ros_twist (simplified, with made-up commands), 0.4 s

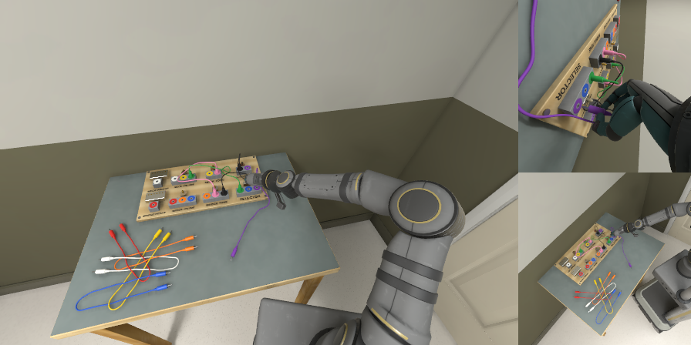R 550 261 74, 73 7 -68, -3 100 7, 3, tips 15 26 91, 16 45 93, 6 38 53. Base. Camera 20 171 654, 69 10 -71, 15 -99 0

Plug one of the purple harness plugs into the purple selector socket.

twist: {linear: {x: 0.001, y: 0.000, z: -0.013}, angular: {x: 0.05, y: -0.07, z: -0.02}}
gripper: {position: 0.000}
thumb: {thumb_x: 0.000, thumb_y: 0.000, thumb_z: 0.000}
index: {index_x: 0.000, index_y: 0.000, index_z: 0.000}
middle: {middle_x: 0.000, middle_y: 0.000, middle_z: 0.000}
cmd_vel: {linear: {x: 0.000, y: 0.000}, angular: {z: 0.000}}
